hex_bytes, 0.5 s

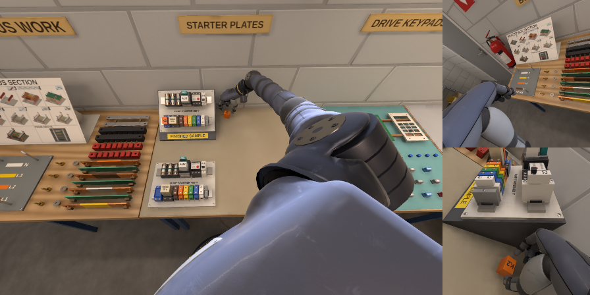R 33 674 661, 0 100 0, -96 0 27, 25, tips 15 19 125, 15 74 126, 7 43 74, -9 40 66, -21 39 60. L -567 296 1, 0 100 0, 70 0 -72, 96, tips 15 12 123, 21 -106 124, 4 -106 125, -13 -107 122, -28 -104 102. Base. Head -44 57. Camera 727, 0 84 54, 100 0 0

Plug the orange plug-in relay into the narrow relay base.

8038058F1800800800DAC7FD86280B801788801800800800800800800800800800800800800800800800000800800800800800800800800800800800800800800800800800800800800
